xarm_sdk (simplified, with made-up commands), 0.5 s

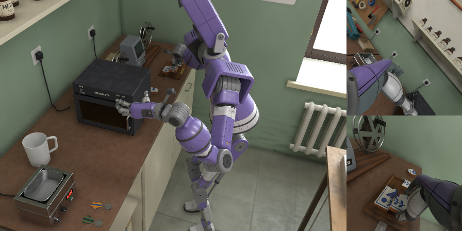R 132 -545 57, 17 -9 -98, -43 -90 1, 30, tips 15 15 125, 15 76 125, 6 45 62, -10 43 56. L 437 256 421, 27 -95 -17, -95 -29 11, 96, tips 15 12 123, 21 -106 124, 4 -106 125, -13 -107 122. Base. Camera 470 1321 1205, -14 -76 -63, -99 15 4
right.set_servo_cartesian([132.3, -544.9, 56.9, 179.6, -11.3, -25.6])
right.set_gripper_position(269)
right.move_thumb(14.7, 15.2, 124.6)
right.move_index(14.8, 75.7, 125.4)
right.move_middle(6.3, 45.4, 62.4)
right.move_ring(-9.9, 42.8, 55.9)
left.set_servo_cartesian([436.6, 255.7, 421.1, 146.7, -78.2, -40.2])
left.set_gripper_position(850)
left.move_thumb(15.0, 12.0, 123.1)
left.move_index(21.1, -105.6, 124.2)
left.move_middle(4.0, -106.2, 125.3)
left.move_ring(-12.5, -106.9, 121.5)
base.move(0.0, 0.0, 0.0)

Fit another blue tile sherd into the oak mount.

right.set_servo_cartesian([130.3, -543.6, 33.6, 179.7, -11.4, -24.7])
right.set_gripper_position(136)
right.move_thumb(15.8, 35.6, 121.3)
right.move_index(17.0, 55.9, 121.5)
right.move_middle(6.4, 44.6, 63.0)
right.move_ring(-9.9, 42.8, 55.8)
left.set_servo_cartesian([436.7, 255.8, 420.8, 146.6, -78.3, -40.1])
base.move(-0.2, -0.1, 0.0)
